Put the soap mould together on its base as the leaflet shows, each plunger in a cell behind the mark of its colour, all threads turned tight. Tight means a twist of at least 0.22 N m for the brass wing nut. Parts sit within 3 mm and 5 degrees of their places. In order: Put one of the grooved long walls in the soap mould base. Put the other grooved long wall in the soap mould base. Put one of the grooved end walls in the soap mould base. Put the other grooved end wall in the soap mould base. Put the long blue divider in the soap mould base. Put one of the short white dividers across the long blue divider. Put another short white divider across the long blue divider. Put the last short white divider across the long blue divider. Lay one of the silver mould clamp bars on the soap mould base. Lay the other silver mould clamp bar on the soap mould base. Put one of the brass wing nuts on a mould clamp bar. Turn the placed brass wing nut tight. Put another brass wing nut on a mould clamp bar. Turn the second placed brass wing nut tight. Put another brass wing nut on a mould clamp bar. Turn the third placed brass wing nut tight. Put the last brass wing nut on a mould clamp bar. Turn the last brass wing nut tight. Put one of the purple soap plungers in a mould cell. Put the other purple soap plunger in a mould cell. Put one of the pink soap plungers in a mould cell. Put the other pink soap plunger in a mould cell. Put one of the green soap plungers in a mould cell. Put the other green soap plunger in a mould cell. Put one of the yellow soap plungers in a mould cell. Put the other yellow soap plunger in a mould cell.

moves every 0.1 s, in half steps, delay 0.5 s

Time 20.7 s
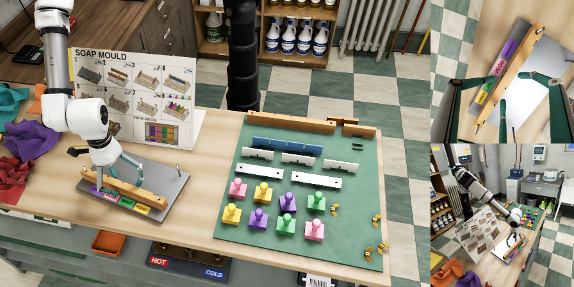C550 R414715395499600499543502590067t500472699i539525699m461525699e406585467

R501464503
R503450503
R510436507
R521430511501498498500
R542434523
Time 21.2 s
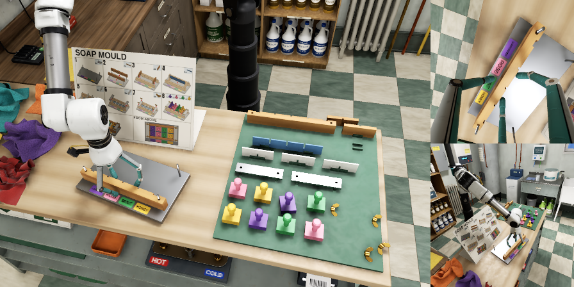C550 R414715395499600499543502590062t500473699i537522700m463522700e406585467

R566444533
R595462548502496501500
R619476556500494500500
R636488564500494500500
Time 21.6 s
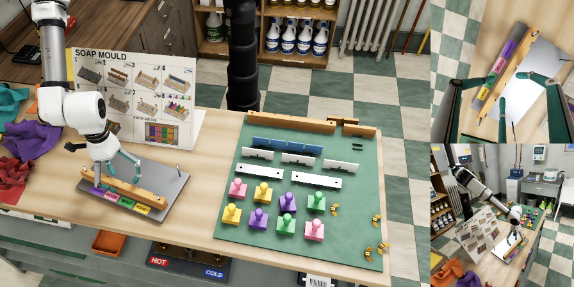C550 R414708395499600498543502590062t500473699i537522700m463522700e405581469

R645494567501494498500e507504488
R648496571503494499500e508518482
R650498572503494499500e508530477
R650498572502494501500
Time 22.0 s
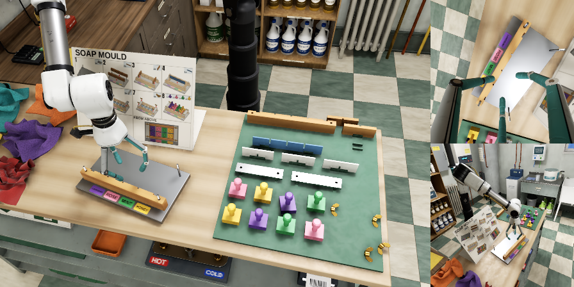C550 R423699399499600499542501591062t500473699i537522700m463522700e405573472

R650496572500494500500
R650496572501494498500
R650496572501494498500
R650498572501494498500
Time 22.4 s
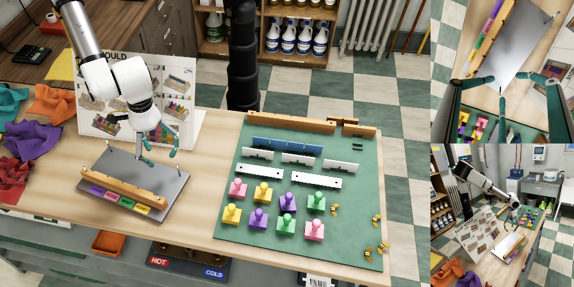C550 R445698409499600499539501592062t500473699i537522700m463522700e406571471

R650498572500494500500
R649496569500494500500
R649496569500494500500
R649496569e585662454
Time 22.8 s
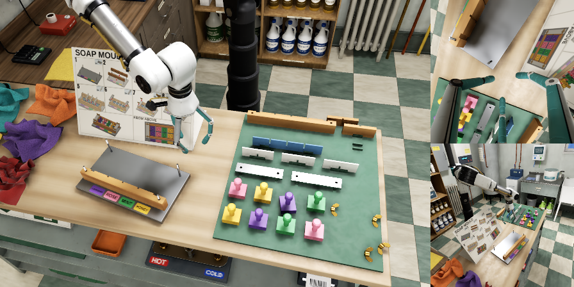C550 R469698420499600499536501593062t500473699i537522700m463522700e408578466

R651496570500494500500e605650454
R650496572500494500500
R650496572500494500500
R646498570500494500500
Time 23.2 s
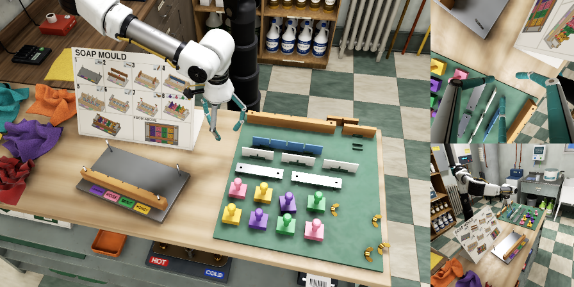C550 R492698431500600500533500595062t500473699i537522700m463522700e412599459

R639502567498494499500
R619512558
R597524549498496499500
R565534535
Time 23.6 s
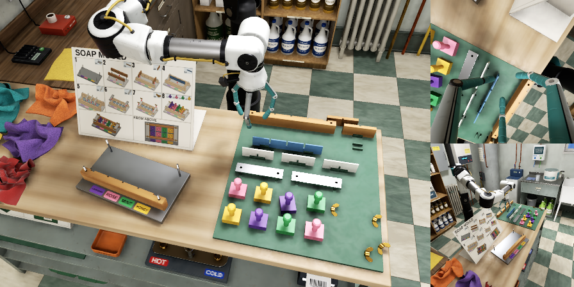C550 R516698441500600500530500595062t500473699i537522700m463522700e428625451

R541536522
R520532513
R508526508
hold
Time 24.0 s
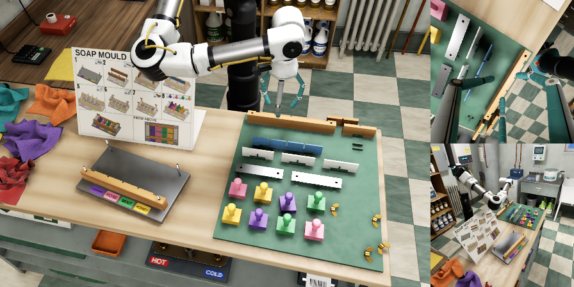C550 R538699452500600500527500596062t500473699i537522700m463522700e451641446

R501508503
hold
hold
hold
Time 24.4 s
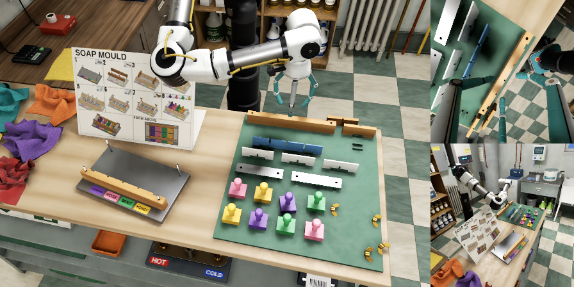C550 R547705456500600500526500597062t500473699i537522700m463522700e460647447

hold
hold
hold
R498498504
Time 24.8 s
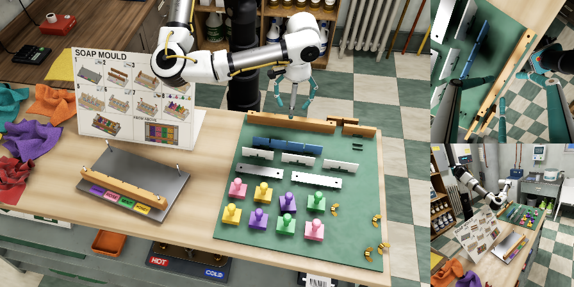C550 R547707456500600500526500597062t500473699i537522700m463522700e460647448

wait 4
R500504504
R501512503
R501524503
R501534503
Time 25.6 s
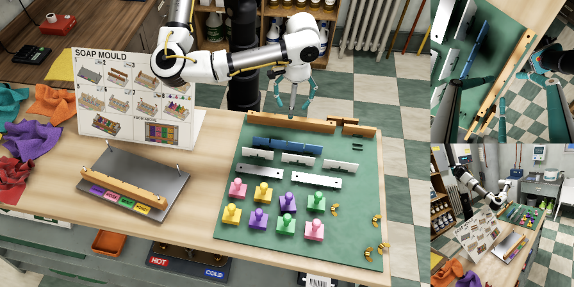C550 R547707456500600500526500597062t500473699i537522700m463522700e460647448

R501540503
R501540503500500500500
R501532503
R501524503
hold
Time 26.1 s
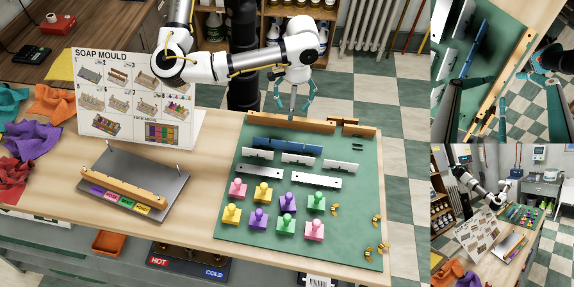C550 R547710456500600500526500597062t500473699i537522700m463522700e459648448

hold
hold
hold
Rt500507501i492495500m508495500
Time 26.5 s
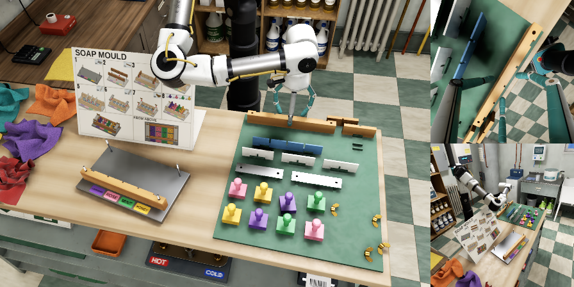C550 R547716456500600500526500597062t500473699i537522700m463522700e459650449

Rt500504502
Rt500505502
Rt500508500
Rt500509499
Rt500510499
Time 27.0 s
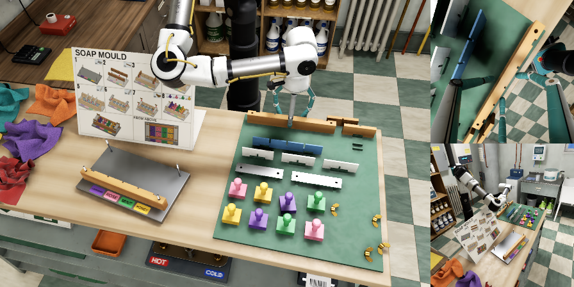C550 R547717456500600500526500597062t500473699i537522700m463522700e459650450

Rt500510498
Rt500511497i500499499m500499499
Rt500513496i500496498m499497498
Rt500514495i499494498m499494498
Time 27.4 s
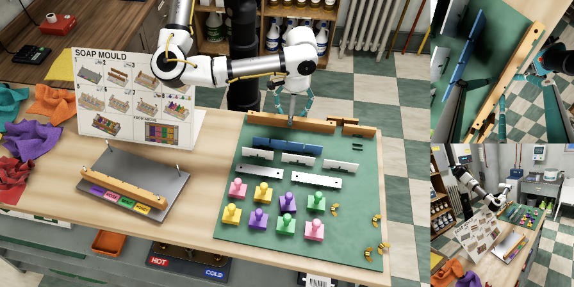C550 R547717456500600500526500597044t500482701i529517700m471517700e459650450

Rt500514495i499491499m500490499
Rt500514495i499488500m501488500
Ri497487500m502487500
hold
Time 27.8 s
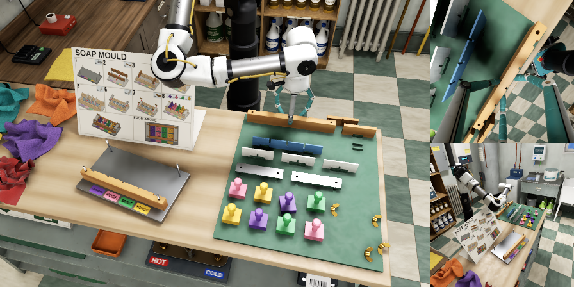C550 R547717456500600500526500597042t500488701i529519700m471519700e459650450

hold
R499492502
R499482502
R498466504
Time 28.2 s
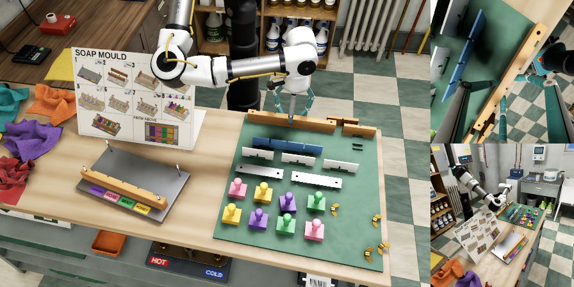C550 R547717456500600500526500597041t500490700i529519699m471519699e459650450

R500452504
R501434503
R499420502
R496414498500496500500
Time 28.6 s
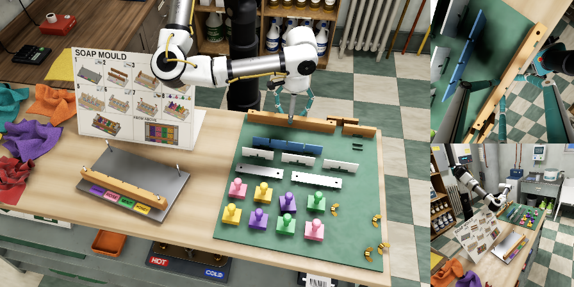C550 R547717456500600500526500597040t500488701i529518700m471518700e459650450

R488416493500490500500e491444470
R469428480500478500500e466434472
R449440462500462500500e439428480
R423460442502444501500e409426493
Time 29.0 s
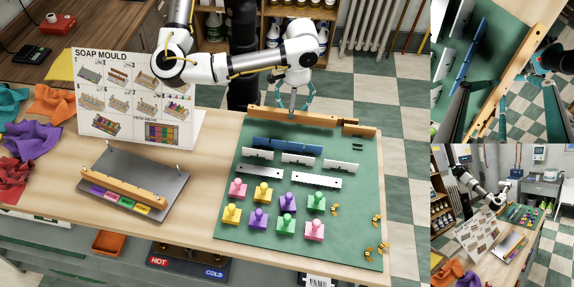C550 R547710456500600500526500597040t500488701i529518700m471518700e459649448

R402474425502428501500
R387486409500418500500
R378492403500410500500
R373494401500408500500
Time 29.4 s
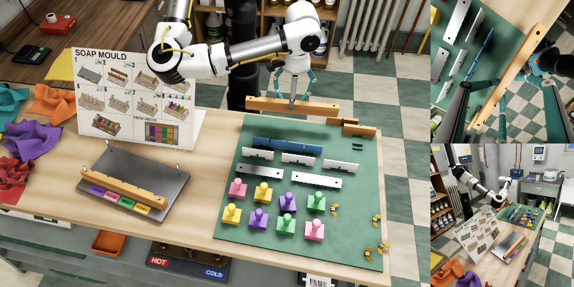C550 R545697454500600500519500598040t500488701i529518700m471518700e459642444

R372496398500406500500
R372496398500404500500
R372494398498404499500
R372494398499404497500
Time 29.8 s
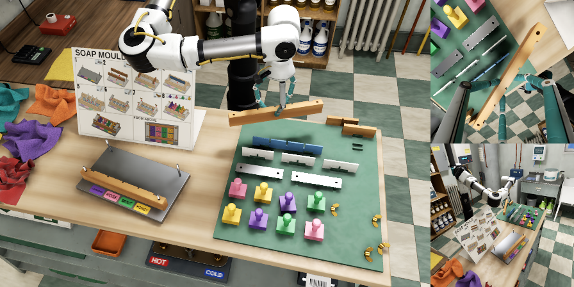C550 R529694441500600501481499598040t500488701i529518700m471518700e443630444

R372494398499404497500
R370496402498404499500
R372496409498404499500
R368496432498404499500
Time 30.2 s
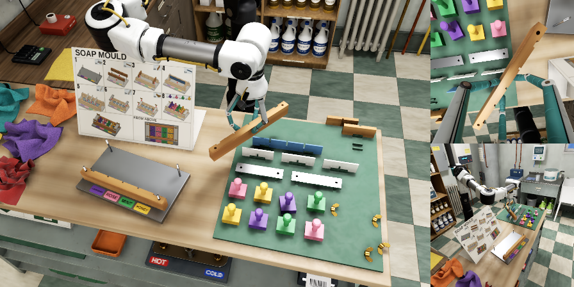C550 R509694425500600501435499576040t500488701i529518700m471518700e426616450

R366494457498404499500
R361494494498404499500
R361492524498404499500
R358494551498404499500
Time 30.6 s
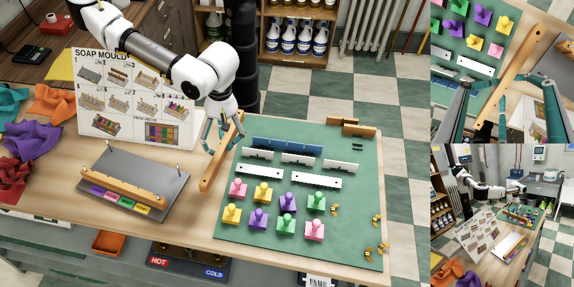C550 R488694409500600502406500533040t500488701i529518700m471518700e416604456

R359494569499404497500
R359494578501406498500
R364496578501410498500
R379498572500420500500
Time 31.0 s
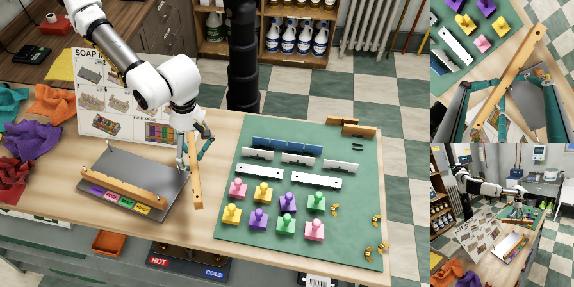C550 R467694402500600501402501481040t500488701i529518700m471518700e410592462

R398502558500432500500
R428506545500450500500
R452508529501468498500
R475508517502482501500
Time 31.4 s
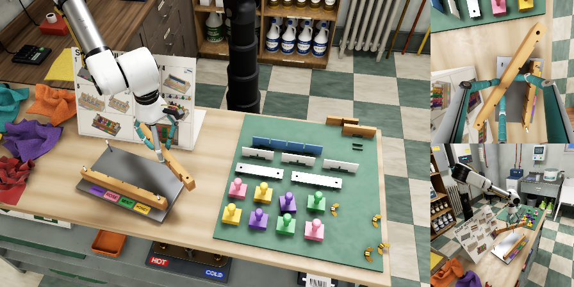C550 R445693412501600501424501435040t500488701i529518700m471518700e404573473

R488506508
R498504504
R501502503
R503500503500500500500
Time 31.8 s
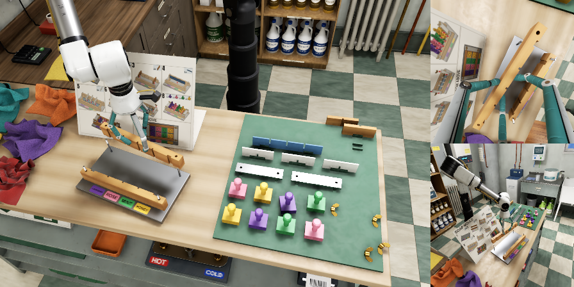C550 R429694421501600501452501412040t500488701i529518700m471518700e400565484

R501498503
hold
hold
hold
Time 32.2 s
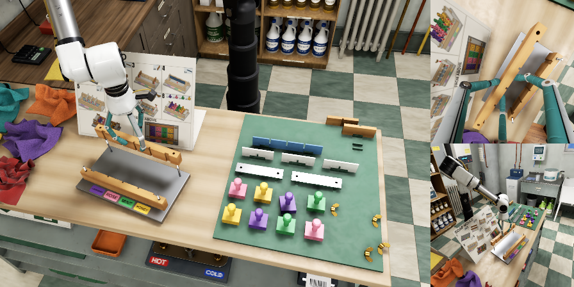C550 R426696422500600502457502410040t500488701i529518700m471518700e400565485

hold
R504496502
hold
R504496502
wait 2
R503498503498498499500
R505500504496498500500
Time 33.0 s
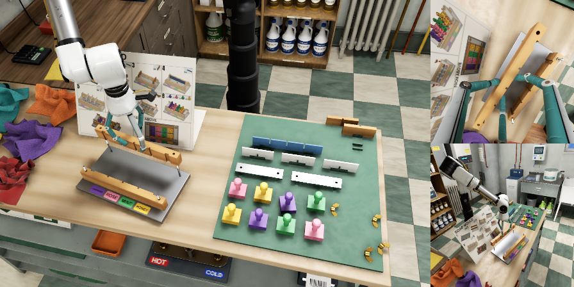C550 R426696422500600502457502410040t500488701i529518700m471518700e400565485

R505502504
R503506503495498502500
R503508503
R503512503
R503512503
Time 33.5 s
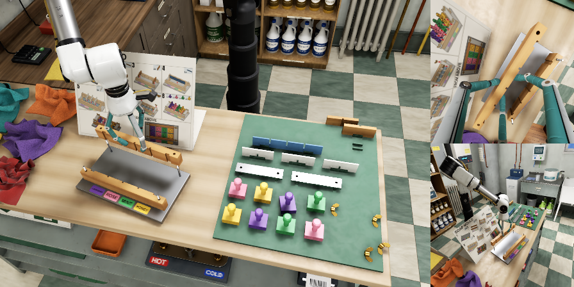C550 R427696422501600502457502410040t500488701i529518700m471518700e400565485

R501512503
R501512503
R501512503
R503512503
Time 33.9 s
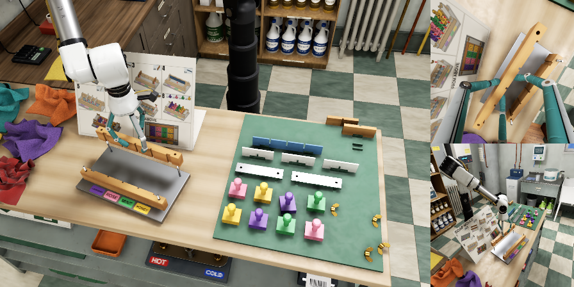C550 R427698422500600499458499409040t500488701i529518700m471518700e400565485

R501512503
R501512503
R501512503
R501512503
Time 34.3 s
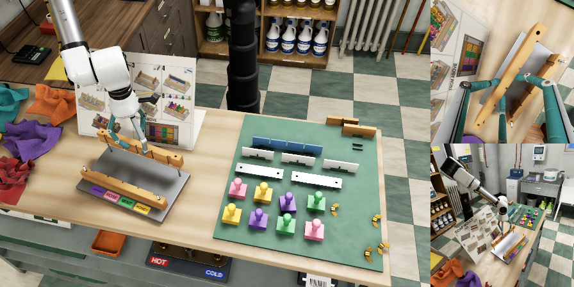C550 R427700422500600499458499409040t500488701i529518700m471518700e400566484

R503512503
R503512503
R503512503
R504512502
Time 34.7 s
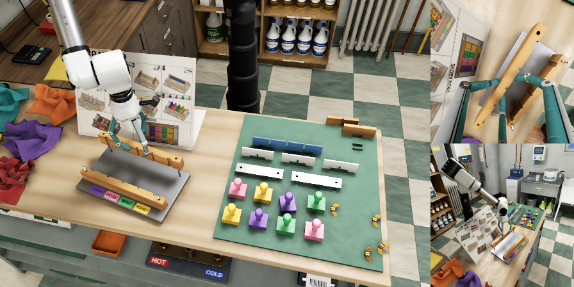C550 R427703422500600499458499409040t500488701i529518700m471518700e400567483

R504514502
R502492501
hold
hold
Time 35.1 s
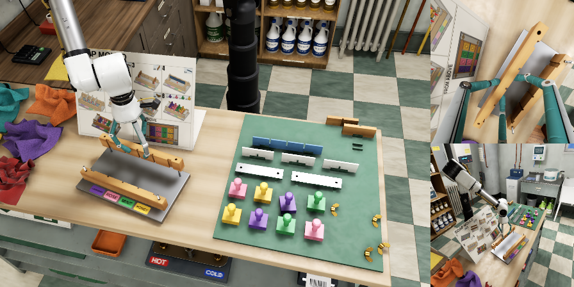C550 R427705422500600499458499409040t500488701i528518700m470518700e400568482

hold
hold
hold
R500496504
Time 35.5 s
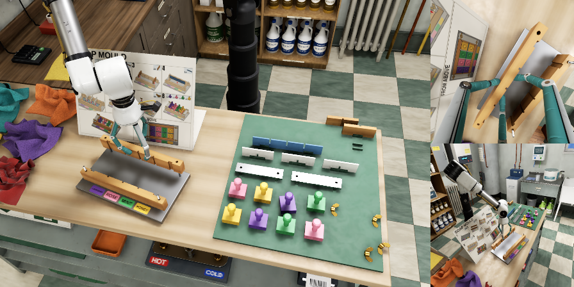C550 R427706422500600499458499409041t500488701i528518700m470517700e400570480

hold
R499496502
hold
R503498499
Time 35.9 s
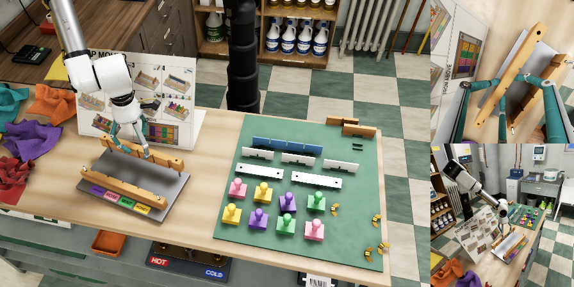C550 R427705422500600499458499409040t500488701i529518700m470518700e400569481

R506498501
hold
R507496503
R507496505
R506496507
R504496506
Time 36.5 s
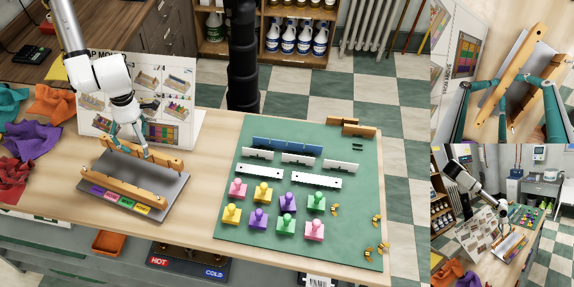C550 R427705422500600499458499409040t500488701i529518700m470517700e400569481

R501496507
R500496504
R498496504
R501496503
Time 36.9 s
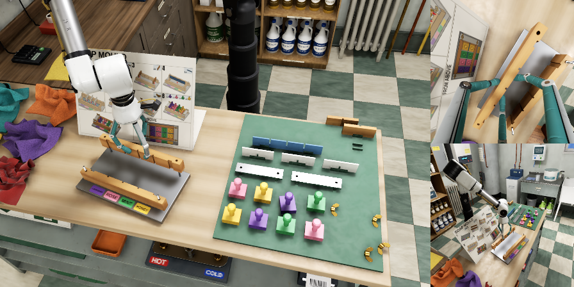C550 R427705422500600499458499409040t500488701i528518700m470518700e400569481

hold
R504496502
hold
hold
hold
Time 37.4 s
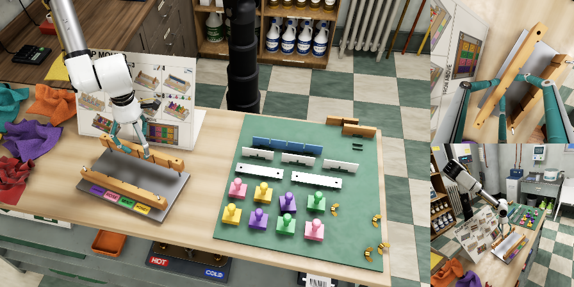C550 R427705422500600499458499409040t500488701i529518700m470518700e400569481

R501498503
R501502503
R501506503
R503510503
R503512503
R503512503
R503512503
R503512503
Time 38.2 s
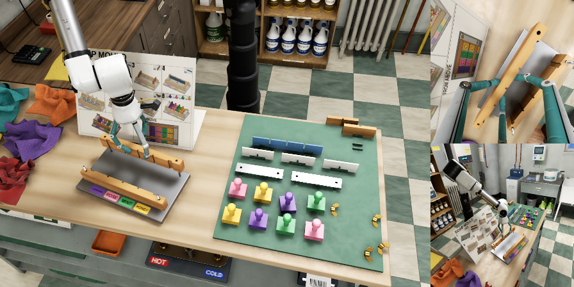C550 R427706422500600499458499409040t500488701i529518700m470517700e400569481

R503512503
R503512503
R503512503
R503512503
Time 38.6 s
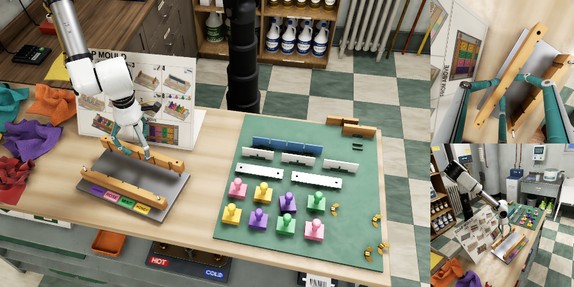C550 R427708422500600499458499409040t500488701i529518700m470518700e400570480

R503512503
R503512503
R503512503
R503512503
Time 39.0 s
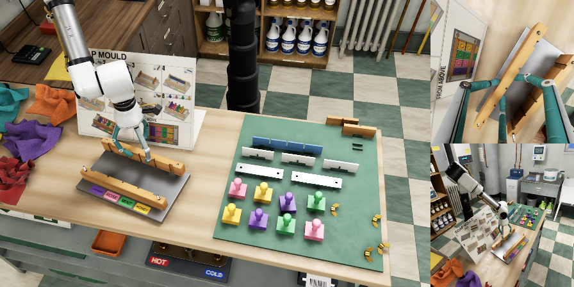C550 R427710422500600499458499409040t500488701i529518700m470518700e401571479

R503512503
R503512503
R503508503
R503496503
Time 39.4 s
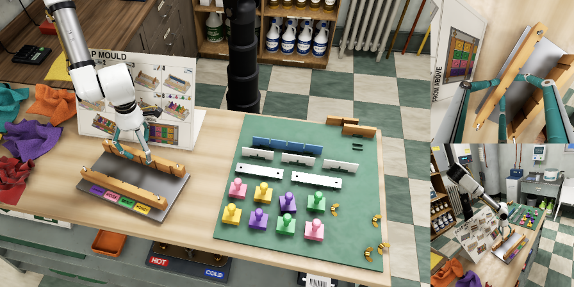C550 R427713422500600499458499409040t500488701i529518700m470518700e401573478

R501494503
hold
hold
hold
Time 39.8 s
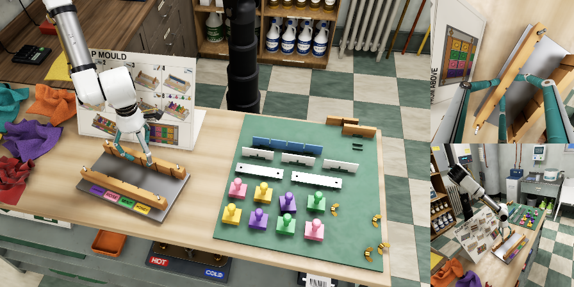C550 R427715422500600499458499409040t500488701i528518700m470518700e401574477

hold
Rt500495499i506503500m494503500
Rt500496498i509505500m491505500
Rt500496498i510506500m490506500
